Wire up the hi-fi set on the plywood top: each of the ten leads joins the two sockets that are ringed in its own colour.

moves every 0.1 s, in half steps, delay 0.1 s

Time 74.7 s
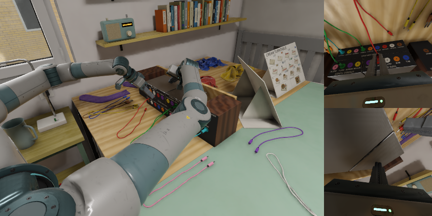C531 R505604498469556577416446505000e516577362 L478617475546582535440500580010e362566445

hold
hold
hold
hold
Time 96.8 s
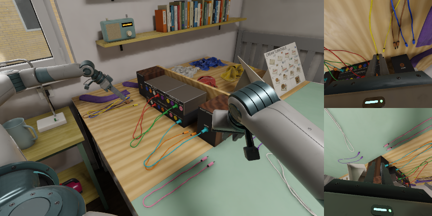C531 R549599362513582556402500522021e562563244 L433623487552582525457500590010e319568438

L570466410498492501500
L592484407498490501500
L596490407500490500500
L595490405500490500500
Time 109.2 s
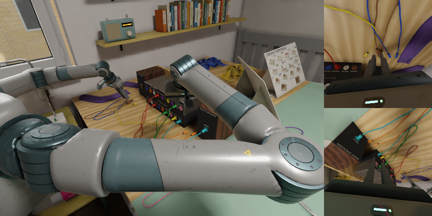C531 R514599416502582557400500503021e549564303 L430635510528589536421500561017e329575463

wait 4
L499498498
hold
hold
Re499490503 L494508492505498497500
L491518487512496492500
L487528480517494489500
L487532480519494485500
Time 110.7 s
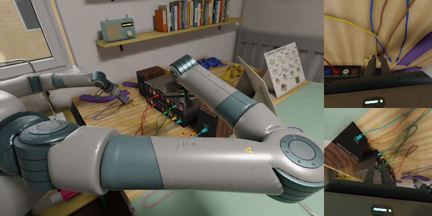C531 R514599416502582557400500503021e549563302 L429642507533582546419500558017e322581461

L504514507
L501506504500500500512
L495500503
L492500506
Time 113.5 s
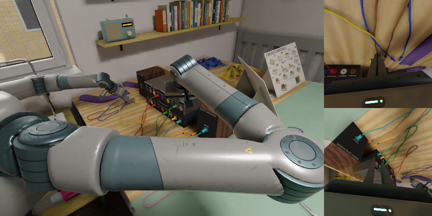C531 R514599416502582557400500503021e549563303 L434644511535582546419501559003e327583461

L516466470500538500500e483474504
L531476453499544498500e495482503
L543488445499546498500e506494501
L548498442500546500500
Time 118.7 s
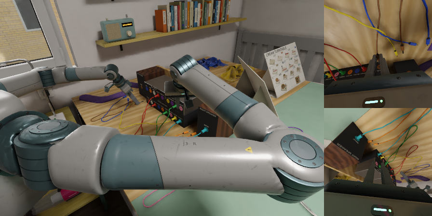C531 R515599416502582557400500503021e549562302 L452638495537589525445500583012e341573462

L525502512e540500495
L514502510e524500496
L506500506e515502497
L501500502e509500499
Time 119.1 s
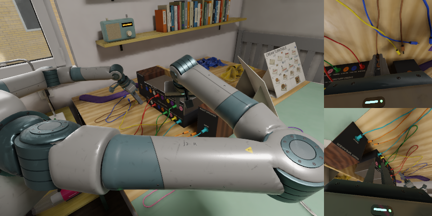C531 R515599416502582557400500503021e549563302 L456639497536589527439500580012e348573461

hold
hold
hold
hold
L506496501
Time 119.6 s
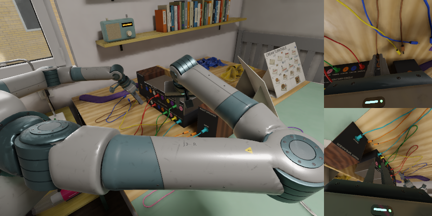C531 R515599416502582557400500503021e549563302 L456639497536589527439500580012e348573461

L512496504
L516496506
L514496507
L513498508
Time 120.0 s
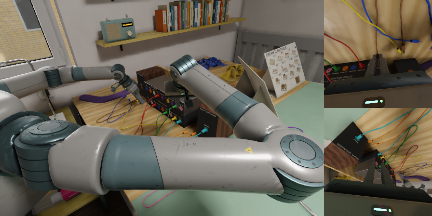C531 R514599416502582557400500503021e549563302 L458639498536589527439500580012e351573461

L510498508
L506498506
hold
hold
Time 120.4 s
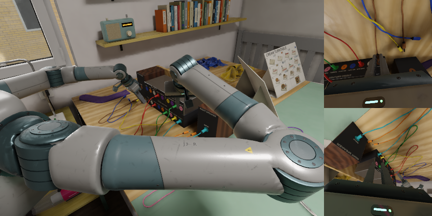C531 R514599416502582557400500503021e549563302 L460639499536589527439500580012e353573461

hold
L505498504
L514498510
L520498516
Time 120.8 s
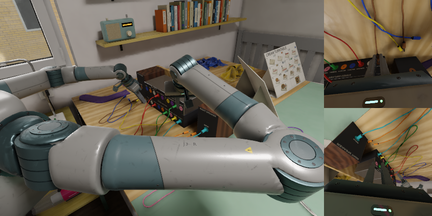C531 R514599416502582557400500503021e549563302 L461639500536589527439500580012e354573460

L524496518
L524496518
L522496519
L516496513
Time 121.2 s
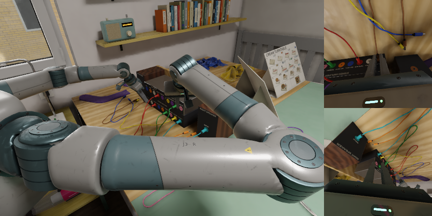C531 R514599416502582557400500503021e549563302 L464639502535590527439500580012e359573459

L510496508
L501496502
L492496496
L491496494
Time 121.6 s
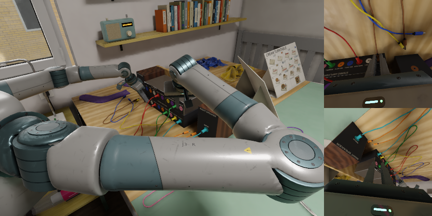C531 R514599416502582557400500503021e549563303 L465639502534590526439500580012e361573459

hold
hold
hold
hold
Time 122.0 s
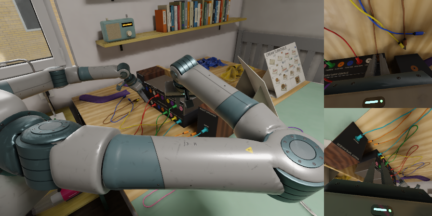C531 R515599416502582557400500503021e549563302 L465639502536589528439500579012e358573459

hold
L496496498500500500500
hold
hold
hold
L496498498
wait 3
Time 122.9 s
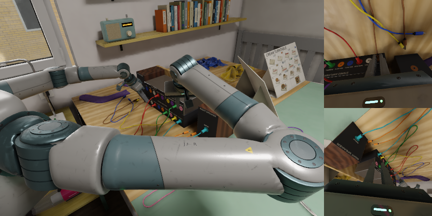C531 R514599416502582557400500503021e549563302 L465639502536589528439500579012e358573459

L497498499
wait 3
L497498499500500500510
L497498499500500500508
R497498499500500500486 L496496498
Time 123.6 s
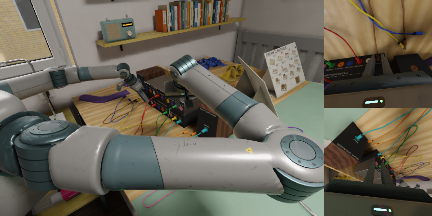C531 R514599416502582557400500503021e549563302 L465639502536589528439500580021e358573459

R492496513 L489482491
R485494532501502502500 L479466487
R472492562502502503500 L462456497499494498500
R461490589503504505500 L442456515501488497500
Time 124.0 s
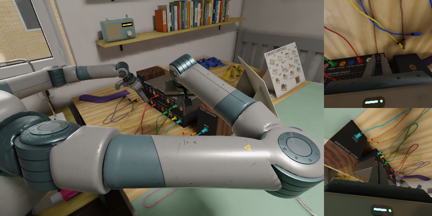C531 R513599419501582558400499504003e550563305 L463636501536589528439500579020e357573460

R451488610504504507500 L422476542504478495500
R449488621506504506500 L411498564507470493500e433500511
R448486624506504506500 L414514572507468493500e442508507
R448488624506504506500 L425516564507472493500e455514504
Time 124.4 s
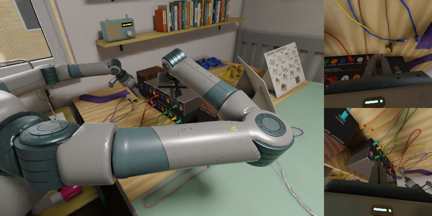C531 R506598437500580559400495506003e549567324 L451633509535587535429500571020e346571462

R447486622506506506500 L446510546504480495500
R447488622506506506500 L464506529503486498500
R448486624506506506500 L479500516
R448488624506504506500 L488500508502496499500
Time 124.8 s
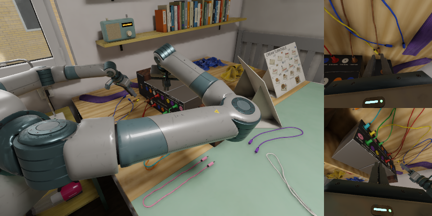C531 R498596458499579561401492508003e543569346 L442635517532585541421500562020e339572463

R448486624507504507500e445500612
R448488624507504507500
R448486624507506507500
R448486624506506506500
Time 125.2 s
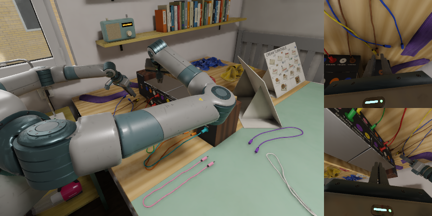C531 R490595477497577563401488510003e535569365 L441635518532585541421500561020e338573463

R448486624506504506500
R450486623506504506500
R450486623506504506500
R451486624507506507500
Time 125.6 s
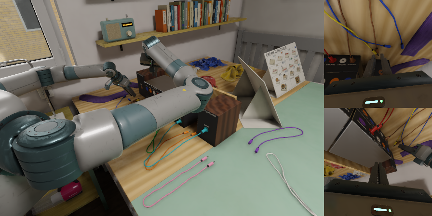C531 R481593501495576565402483513003e522568383 L441635518532585542421500561020e338573463

R451486624507506507500e400480588
R451486624507506507500
R451486624508504504500
R451488622508504504500
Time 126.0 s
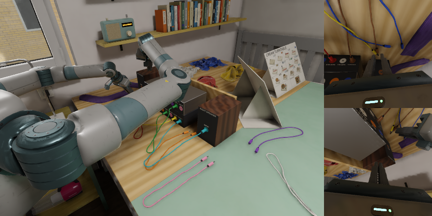C531 R474591520494574567403479515003e506565398 L441635518532585542421500561020e338573463

R458498610506504506500
R467508594505504504500
R478522575504504502500
R488536554
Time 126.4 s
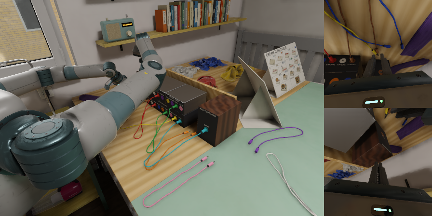C531 R466591540493572569404475516003e484560410 L441635518532585542421500561020e338573463

R496542534
R501542516
R504536502
R503528493
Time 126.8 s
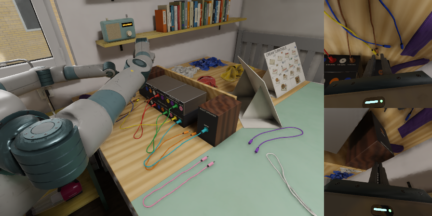C531 R464599548493572570405475517003e469559416 L441635518532585541421500561020e338573463

R502522492
R502522492
R500530493
R500536493
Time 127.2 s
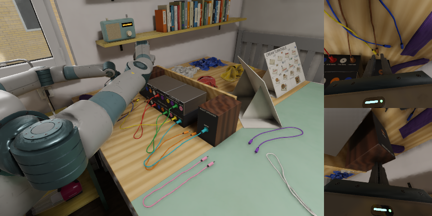C531 R464600548494570571405475516003e469561415 L441635517532585542421500561020e338573463

R500542493
hold
R500544493
hold
